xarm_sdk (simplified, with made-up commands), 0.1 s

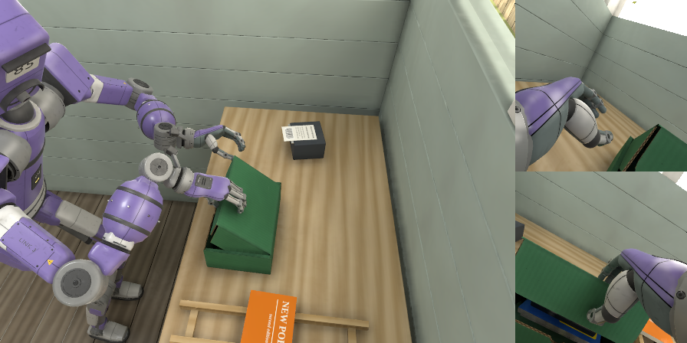R 596 -27 172, 30 11 -95, 96 -2 30, 57, tips 15 11 124, 21 83 125, 4 82 125, -12 82 122. L 580 191 150, 82 -41 -39, -51 -83 -20, 34, tips 15 -22 124, 22 -71 125, 4 -71 125, -12 -71 122. Base. Camera 761 -643 984, -9 67 -74, 99 12 -1
right.set_servo_cartesian([595.7, -27.0, 171.9, 162.7, -6.5, 90.9])
right.set_gripper_position(501)
right.move_thumb(14.8, 10.9, 124.0)
right.move_index(21.2, 82.5, 125.4)
right.move_middle(4.0, 82.4, 125.3)
right.move_ring(-12.4, 82.4, 121.6)
left.set_servo_cartesian([580.4, 190.8, 149.8, -152.4, -63.9, -56.7])
left.set_gripper_position(303)
left.move_thumb(15.4, -22.0, 124.2)
left.move_index(22.5, -71.3, 125.4)
left.move_middle(4.0, -71.1, 125.3)
left.move_ring(-12.2, -70.9, 121.6)
base.move(0.0, 0.0, 0.0)

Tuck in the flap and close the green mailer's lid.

right.set_servo_cartesian([590.0, -28.7, 154.0, 156.5, -6.5, 91.3])
right.set_gripper_position(478)
right.move_thumb(12.0, 13.5, 124.0)
right.move_index(21.1, 82.7, 125.5)
right.move_middle(4.0, 82.7, 125.2)
right.move_ring(-12.4, 81.8, 121.8)
left.set_servo_cartesian([603.1, 218.0, 146.3, -145.4, -54.7, -64.2])
left.set_gripper_position(306)
left.move_thumb(15.7, -21.9, 124.3)
left.move_index(21.2, -71.1, 125.4)
left.move_middle(4.0, -71.4, 125.3)
left.move_ring(-12.2, -70.8, 121.6)
base.move(0.1, 0.2, 0.0)
